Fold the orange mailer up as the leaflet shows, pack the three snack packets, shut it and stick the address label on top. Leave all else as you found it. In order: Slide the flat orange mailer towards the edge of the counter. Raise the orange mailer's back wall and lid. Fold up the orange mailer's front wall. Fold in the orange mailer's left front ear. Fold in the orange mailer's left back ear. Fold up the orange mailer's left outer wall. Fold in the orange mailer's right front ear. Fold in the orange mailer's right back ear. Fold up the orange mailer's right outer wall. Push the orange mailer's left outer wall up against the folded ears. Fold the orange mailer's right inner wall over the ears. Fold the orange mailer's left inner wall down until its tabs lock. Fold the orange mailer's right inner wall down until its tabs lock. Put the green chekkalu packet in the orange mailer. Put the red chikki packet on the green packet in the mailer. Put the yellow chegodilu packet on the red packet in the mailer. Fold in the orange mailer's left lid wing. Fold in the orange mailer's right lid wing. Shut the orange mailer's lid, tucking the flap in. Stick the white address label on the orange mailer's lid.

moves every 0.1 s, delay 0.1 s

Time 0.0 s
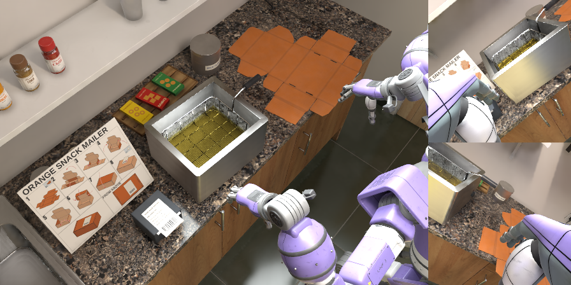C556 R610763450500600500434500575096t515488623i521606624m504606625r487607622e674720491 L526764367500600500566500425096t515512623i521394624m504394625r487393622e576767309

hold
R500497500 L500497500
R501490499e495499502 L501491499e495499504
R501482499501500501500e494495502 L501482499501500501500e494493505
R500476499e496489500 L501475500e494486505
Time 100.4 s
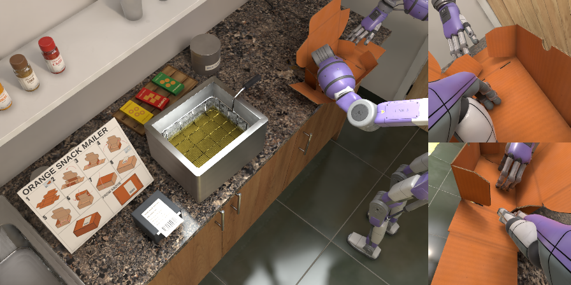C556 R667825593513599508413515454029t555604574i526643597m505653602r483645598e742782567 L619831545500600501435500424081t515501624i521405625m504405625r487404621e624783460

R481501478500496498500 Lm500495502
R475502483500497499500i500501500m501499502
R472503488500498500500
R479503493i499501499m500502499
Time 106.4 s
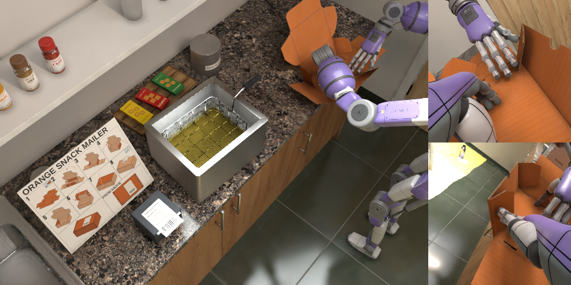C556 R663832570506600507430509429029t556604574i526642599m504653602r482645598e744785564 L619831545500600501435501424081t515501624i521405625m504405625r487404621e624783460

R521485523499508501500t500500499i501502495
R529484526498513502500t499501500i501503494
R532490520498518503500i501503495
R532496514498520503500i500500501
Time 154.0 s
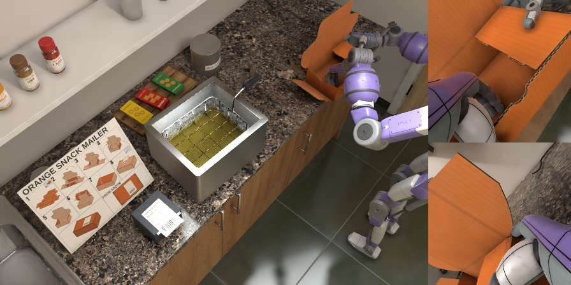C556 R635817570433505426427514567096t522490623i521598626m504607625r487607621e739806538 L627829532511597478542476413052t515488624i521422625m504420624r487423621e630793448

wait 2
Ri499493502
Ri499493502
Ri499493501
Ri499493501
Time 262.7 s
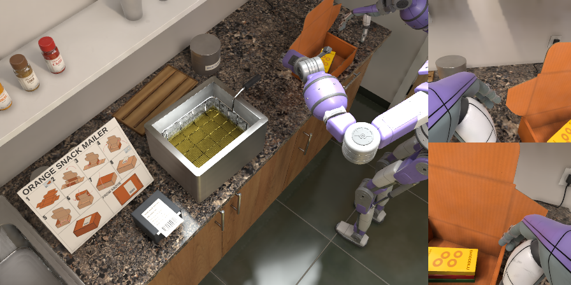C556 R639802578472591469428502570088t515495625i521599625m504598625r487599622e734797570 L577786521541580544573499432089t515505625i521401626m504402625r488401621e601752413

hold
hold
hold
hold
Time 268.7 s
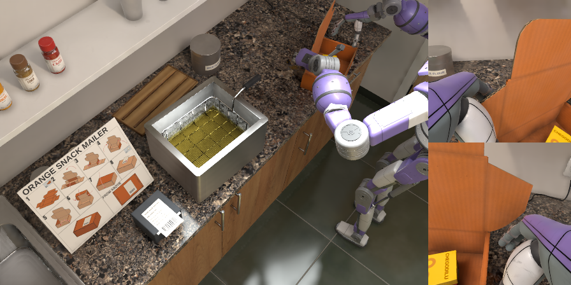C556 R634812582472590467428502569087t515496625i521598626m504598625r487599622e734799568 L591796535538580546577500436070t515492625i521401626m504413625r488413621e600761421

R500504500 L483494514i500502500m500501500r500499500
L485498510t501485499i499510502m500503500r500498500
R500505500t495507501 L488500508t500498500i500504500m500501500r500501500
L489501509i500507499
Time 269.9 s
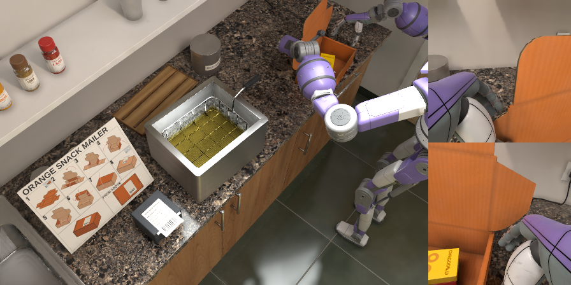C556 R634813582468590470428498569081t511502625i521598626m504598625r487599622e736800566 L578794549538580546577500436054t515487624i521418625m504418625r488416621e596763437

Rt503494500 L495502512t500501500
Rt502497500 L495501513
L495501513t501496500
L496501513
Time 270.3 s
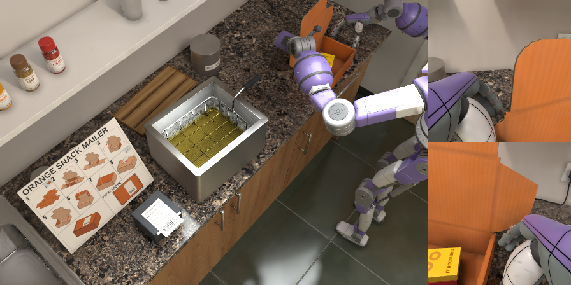C556 R634812582468590470428497569088t515495625i521598626m504598625r487599622e736800566 L575794554538580546577500436060t515492624i521417625m504418625r488416621e596764443

L497502509t501497500
L499501505t500497500
L499501501
hold
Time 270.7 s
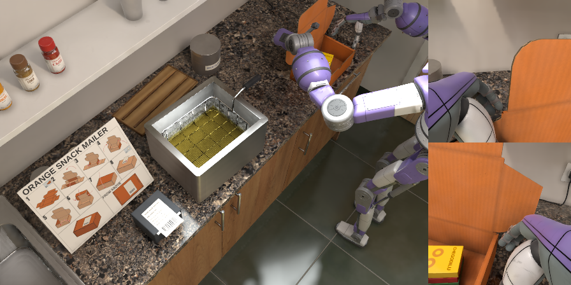C556 R634812582468590470428497569088t515495625i521598626m504598625r487599622e736800566 L574794558538580546577500436058t515490624i521417625m504418625r488416621e596764448

Lt500497500
L500501500
hold
R500502501 L500503500
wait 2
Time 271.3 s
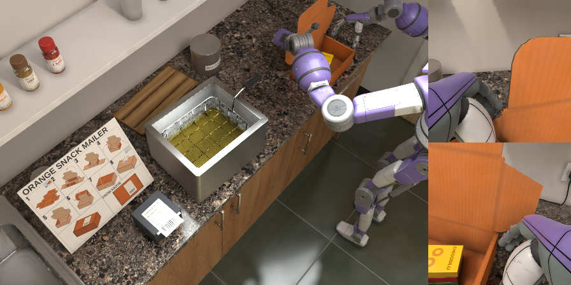C556 R634813582468590470428497569088t515495625i521598626m504598625r487599622e736800566 L574795557538580546577500436056t515489624i521417625m504418625r488416621e596765448

hold
R498489498502500499500t500499500i500501500m500501500 L501503489t500503501i500496500m500495500r500496500
R494480495504500497500 L501505477500501500500t500510500i500490500m500490500r500490500
R488484488507499492500 L500505471t500516500i500486500m500485500r500486500e501495472
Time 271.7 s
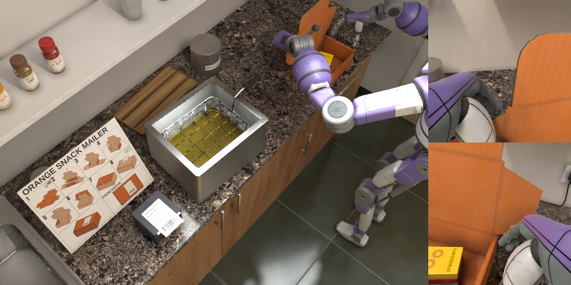C556 R634810582469591472428496569089t515495625i521599626m504599625r487599622e735800567 L575795555538580546577500436060t515490625i521415625m504415625r488414622e596765446

R482494482511499488500 L500506472i500489500r500489500
R480498482513499486500 L500506473500501500500
R480499481513498485500r500501500 L500507473
R480498481513498486500 L500505473500501499500
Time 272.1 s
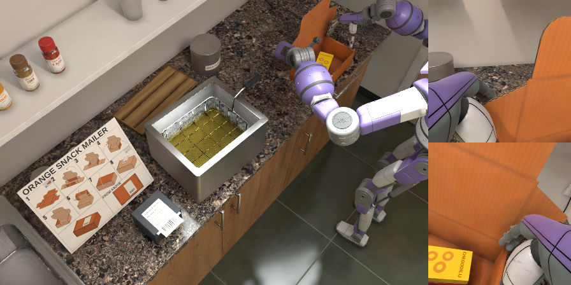C556 R627807575486598487426498568090t515494625i521599626m504599625r487599622e721797569 L575798542538580546576501435088t515505624i521402625m504402625r488401622e597763434

R482498482512499487500 L500505475500502499500
R489499489508499492500 L500503485
R496500496 L500501495
R500501500
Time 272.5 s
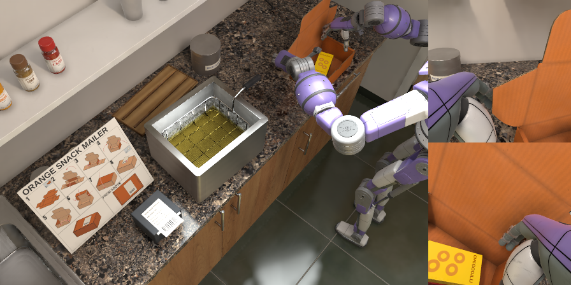C556 R622807570501600502425500566090t515494625i521599626m504599625r487600622e706793568 L575799534540580545575500434088t515505624i521401625m504402625r488401622e599761425

hold
hold
hold
hold
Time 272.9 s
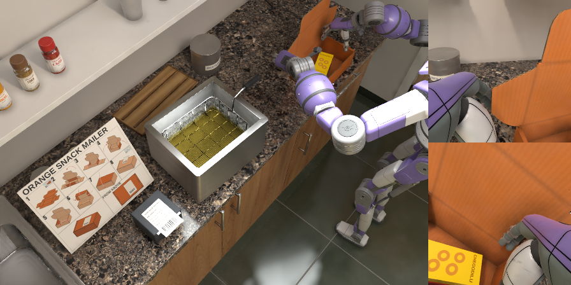C556 R622807570501600501425500566090t515494625i521599626m504599625r487600622e706793568 L575799534540580545575500434088t515505624i521401625m504402625r488401622e599761425

R500499500
hold
hold
hold
R500513500
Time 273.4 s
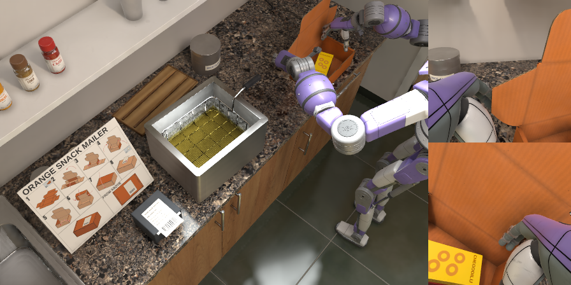C556 R622806570501600501425500566090t515494625i521599626m504599625r487600622e705793568 L575799534540580545575500434088t515505624i521401625m504402625r488401622e599761425

R501526500
R501532500
R501530500
R501529500
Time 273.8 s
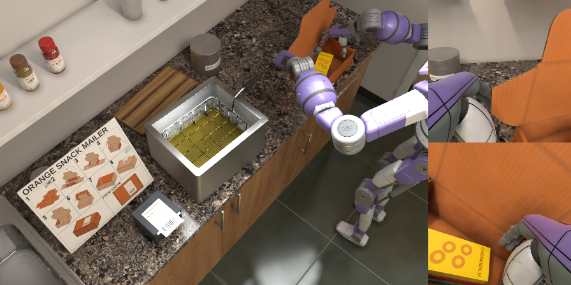C556 R622817570501600501425500566090t515494625i521599626m504599625r487600622e709796566 L575799534540580545575500434088t515505624i521401625m504402625r488401622e599761425

R501526500
R500523500
R500522499
R500516500
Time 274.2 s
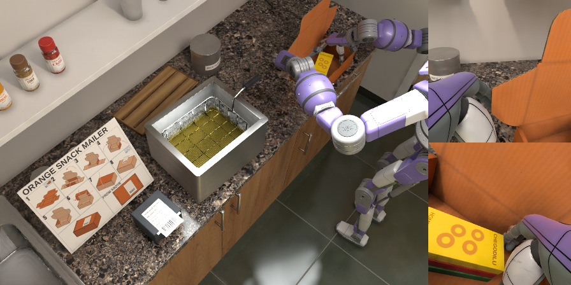C556 R622828570501600501425500566090t515494625i521599626m504599625r487600622e712799563 L575799534540580545575500434088t515505624i521401625m504402625r488401622e599761425

R500512500
R500511500
R500511499
R501511499
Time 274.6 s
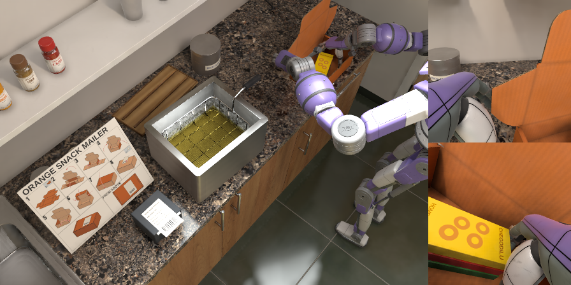C556 R622831570500600502425498566090t514494624i521599626m504598625r487600622e714800562 L575799534540580545575500434088t515505624i521401625m504402625r488401622e599761425

R501511499499500498500t501501500
Rt501502500
hold
Rt502503501m501503502 L499499500
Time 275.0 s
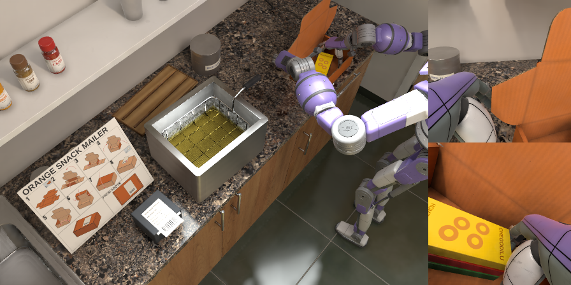C556 R621831570500600502425498566090t514493624i521599626m503598624r487600622e713800562 L575800534540580545575500434088t515505624i521401625m504402625r488401622e599761425

R502511499 L501499497
R502512499t503504501 L503500494
R502513499 L504500492500499500500
R502514499m501503502 L505500492
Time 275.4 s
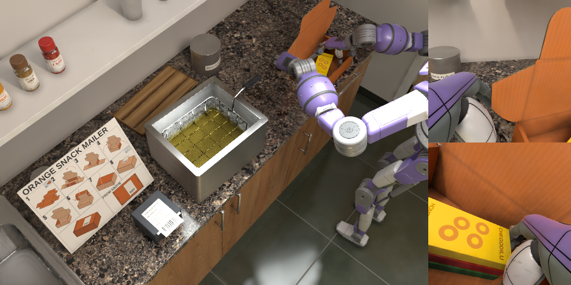C556 R621831570500600502425498566090t514493624i521599626m504598625r487600622e714800562 L576800532540580545575500434088t515505624i521401625m504402625r488401622e599761424

Rt503504501m502504502 L506500494
L507500494
R501514499499500498500t503505501 L508500494
L508500494
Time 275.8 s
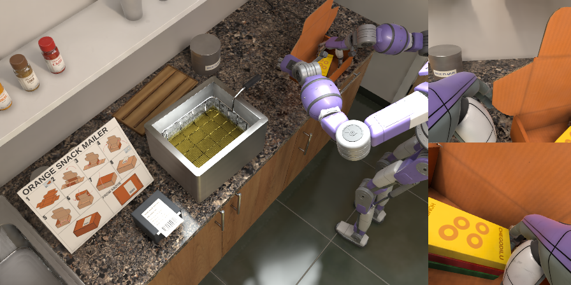C556 R622831570499600503425498566090t514493624i521599626m504598625r487600622e714800562 L580800529540580545575500434089t515505624i521401625m504402625r488401622e600760419

Rt504506501 L507500495
Rm501505502 L508500496
L509501497i500503500
Rt504507502m501506501 L510502498
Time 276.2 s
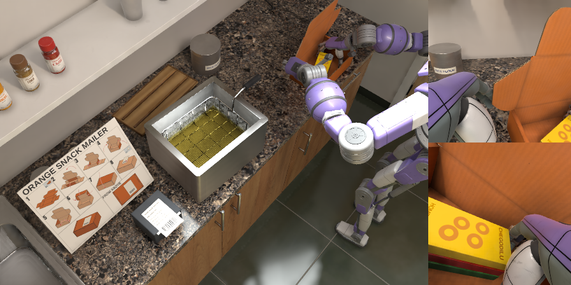C556 R621831570499600503425497566090t514493624i521599626m504598625r487600622e713800562 L584800526539580545575500434090t515505624i521399625m504402625r488401622e601759416

L510502498i501504501
Rt505507502 L509502499i501505501
Rt505507502m502506501 L505501500i501505502
Rt505507502 L502501501i501506502
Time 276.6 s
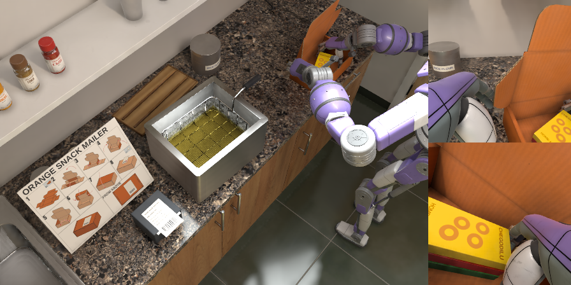C556 R622831570500600503425498566090t514494624i521599626m504598625r487600622e713800562 L588801525539580545576500435089t515505624i521400625m504402625r488401622e602758414

Rt505507502m502507501
hold
Rt505508502 Li501505501
Rt505508501
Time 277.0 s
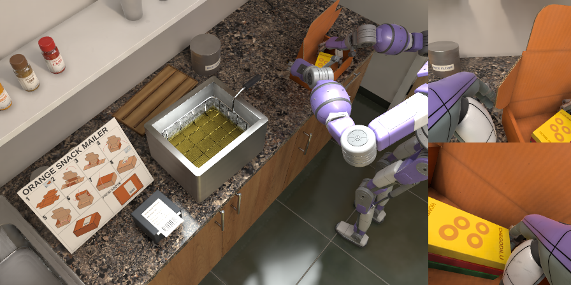C556 R622831570500600503425498566089t514494625i521599626m504598625r487600622e713800562 L588801525539580545575500434088t515505624i521401626m504402625r488401622e602758414

Rt503505501m501504500 L500501501
Rt501507502i500497501m500499500 L508501504
Rt501513502i500493501m500497500 L516502507
Rt501512502i500494501 L520502511501500501500i500503500
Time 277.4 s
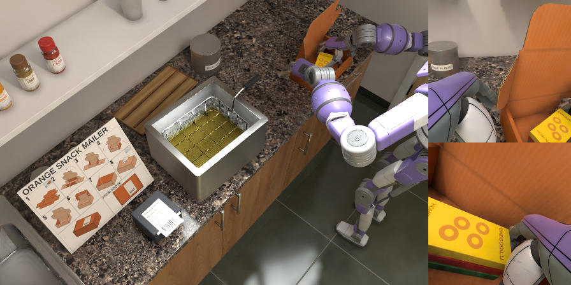C556 R621831570500600503425498567089t514494625i521598626m503598625r487600622e713800562 L591801526539580545575500434088t515505624i521403626m504402625r488401622e602758414

Rt502514502i500495501m501497501 L519502513501499502500
R502514500t502513502 L517501516502497503500
Rt502511502i500497500m501498501 L515501518503496504500i501501500
Rt502510502i500498500 L513502520504496504500i501500500
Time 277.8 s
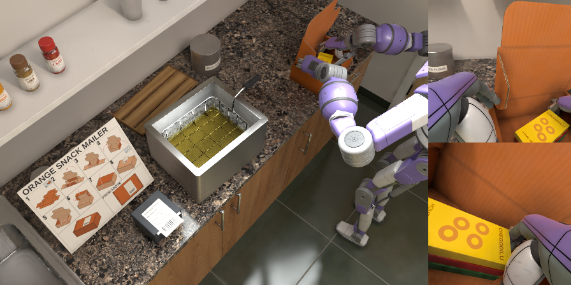C556 R621831570500600502425498567088t513494624i521596626m503598625r487600622e713800562 L598801531535580549578505437087t515505624i520403625m504402625r488401622e603763416

Rt502509502 L511502521505495505500e503520515
Rt502507501i500499500 L508502522506495506500i502500500
Rt502506501i501500500m501499501 L504503523506495506500i502499500
Rt502505501i500501500m501500501 L501504523505495505500
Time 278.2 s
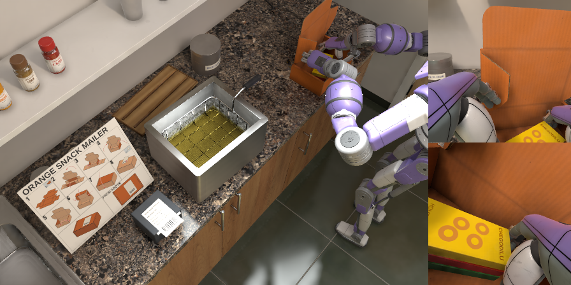C556 R621831570500600502425498566088t513493624i521596626m503598625r487600622e713800562 L602802540525579557581515444087t515505624i521404625m504402625r488401622e604772422

Rt502505501 L498504523504495505500i501498500
Rt502504501i500502500 L493503523
L491501521501499501500i501498500
Rt502503501m501501501 L493501513
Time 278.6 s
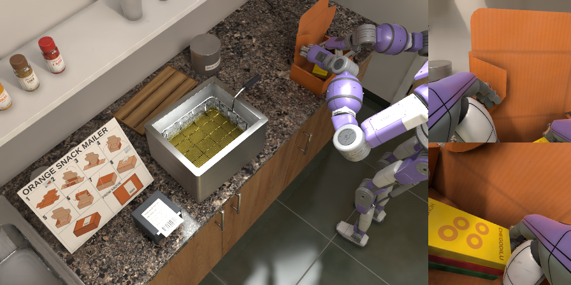C556 R621831570500600502425498566089t513493624i521597626m503598625r487600622e713800562 L601802549517577562583522449087t515505624i522403626m504402625r488401622e607780431

Li500498500
hold
L499501499
L503500489499500499500
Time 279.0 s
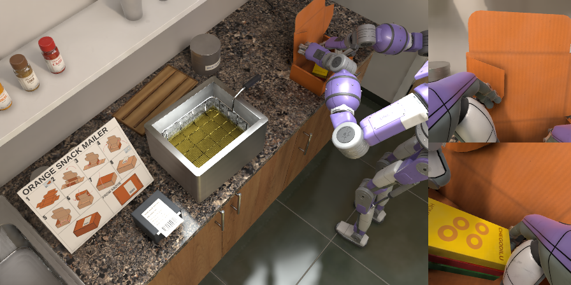C556 R621831570500600502425498566089t514493624i521597626m503598624r487600622e713800562 L600802551517577562583523449088t515505624i522402626m504402625r488401622e607781434

L508499477498502498500
L505498471496505495500i499498499
L498496470494507493500
Rm501501501 L491495471492509491500i499499499
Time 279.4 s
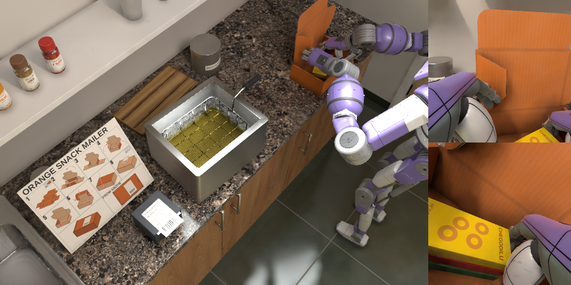C556 R621831570500600502425498566089t514493624i521597626m503598624r487600622e713800562 L602802539525579557581515444089t515505624i521401625m504402625r488401622e605773423

L487495471492509491500
Rt501504501 L482496473494507493500i500501500
L479497477496505495500
L485498487
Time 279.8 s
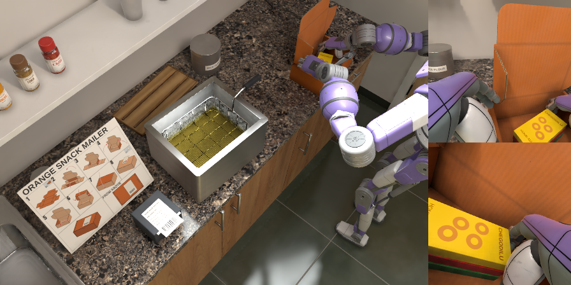C556 R621831570500600502425498566089t514493624i521597626m503598624r487600622e713800562 L597800528537580547576502435089t515505624i521401625m504402625r488401622e603762415

L494499496499501499500
hold
hold
hold
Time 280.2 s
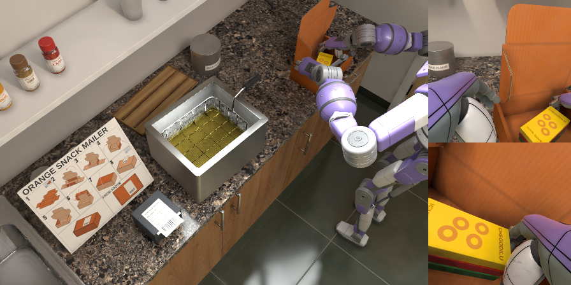C556 R621831570500600502425498567089t513493624i521597626m503598624r487600622e713800562 L595799525539580545575500434088t515505624i521401625m504402625r488401622e603758413

hold
L498501502
hold
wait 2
R502503499 L507501497498502503500t500495500i500506500m500506500r500505500e499495498
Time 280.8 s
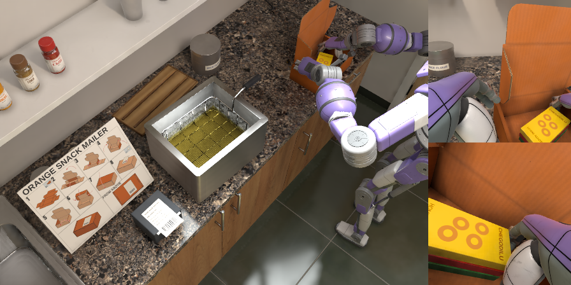C556 R621831570500600502425498567089t513493624i521597626m503598624r487600622e713800562 L595800526539580545575500434088t515505624i521401625m504402625r488401622e603758413

R502491499 L515502493495503507500
R501475500t501504501i500499500m501499501 L519502491494504508500t500496500
R501461500t501499499i500501499m500500501e491488510 L520501491495505508500t500492501i500506501m500503500r500502500
R502457499499500500500m500501500 L518503493494505508500t500499500i500500501m499500500
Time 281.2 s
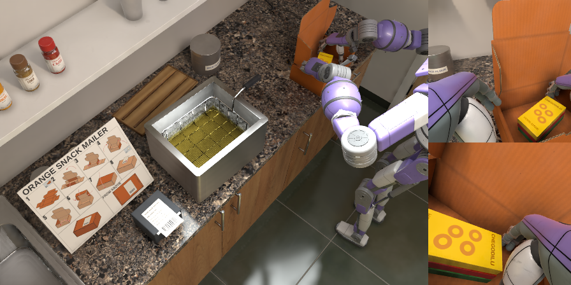C556 R622822570501600502425499566085t515497625i521597626m504599626r487600622e711798564 L602800522532587537571504430076t515499625i521408625m504408625r488406622e603756411

R503458501498500501500r500499500 L514504498494504507500i500499500m500499500
R507470506494500504500t500499500m500499499 L510504504494504506500m500499500
R513481511490500508500 L508504508493505507500
R518488515487500511500 L508503510493505507500
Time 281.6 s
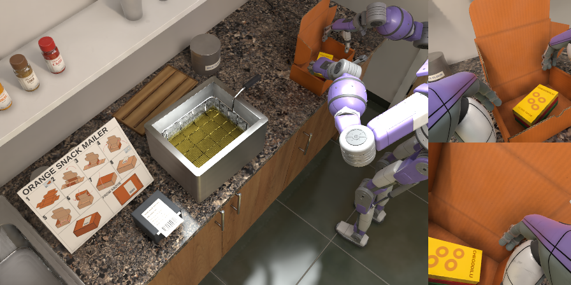C556 R624808571496600496425499566088t515495624i521599625m504599625r487599622e710795567 L606801522526592529567505426076t515499625i521408625m504407625r488407622e602758414

R519491516486500512500 L508503510493505507500
R519492516486500512500 L507503510493505507500
R518492516487500511500 L507503509493504507500
R518492516486500512500 L506503509493504507500
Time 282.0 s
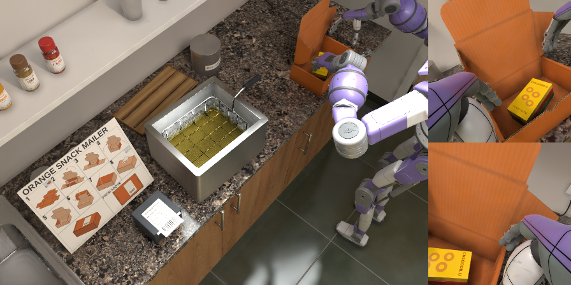C556 R631803577478595476425500566088t515495624i521599625m504598625r487599622e723797569 L609802526517597517561504421077t515499625i521407625m504407625r488407622e600762423

R518492516486500512500 L507503509493505507500
R519492518487500511500 L507503510494505507500
R520490520489500510500 L507503510494505507500
R521485526493500506500 L505504511493504507500
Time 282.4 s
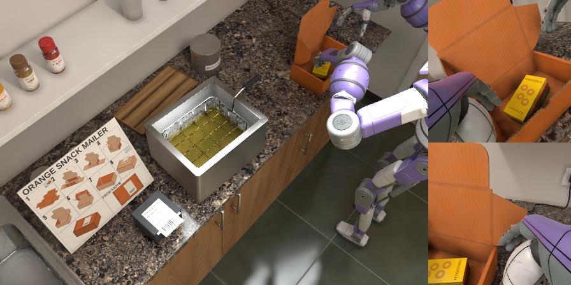C556 R639799584463583459425500566088t515495624i521599625m504598625r487599622e735798569 L611803530507599507555502416077t515499625i521407625m504407625r488407622e598765432

R518482532497500502500 L502504512494504507500
R505484534 L496505515496503505500
R490490530 L488506518497502504500
R475498524 L484507520498502503500
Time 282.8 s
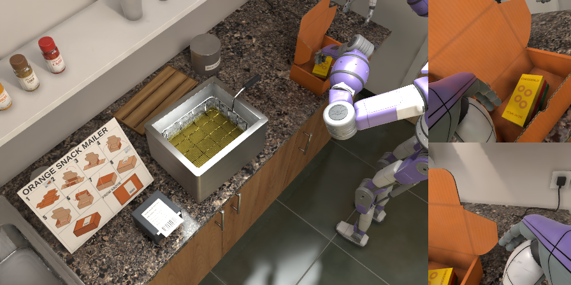C556 R643792597460580455425500566088t515495624i521599625m504598625r487599622e739794574 L611805535499600499551500414077t515499625i521407625m504407625r488407622e597767442

R468506515 L483507521498502503500
R472517497 L483507521498501504500e499498518
R480525481 L484507519499501504500
R489520482 L491504512
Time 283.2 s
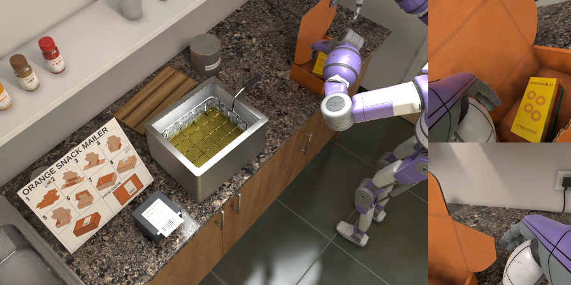C556 R632796600461580455425500566088t515495624i521599625m504598625r487599622e729791576 L603808544493600496549500413077t515499625i521407625m504407625r488407622e597767451

hold
L500500500500500500500
hold
hold
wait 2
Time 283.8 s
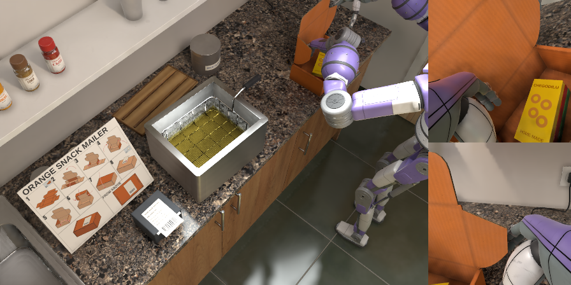C556 R630799596460580455425500566088t515495624i521599625m504598625r487599622e728794573 L601808546492600496548500412077t515499625i521407625m504407625r488407622e597767453

hold
L501500499
hold
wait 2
L499514500
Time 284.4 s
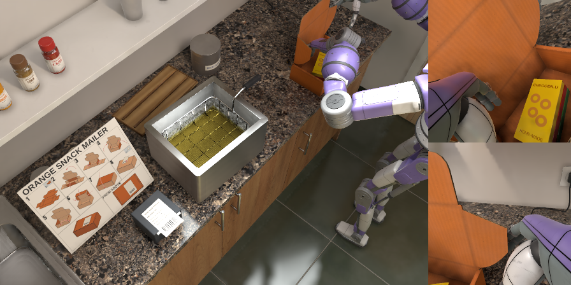C556 R630799596460580455425500566088t515495624i521599625m504598625r487599622e728794573 L602808546492600496548500412077t515499625i521407625m504407625r488407622e597767453

L499527499
L499531499501500501500
L499529500
L499528500
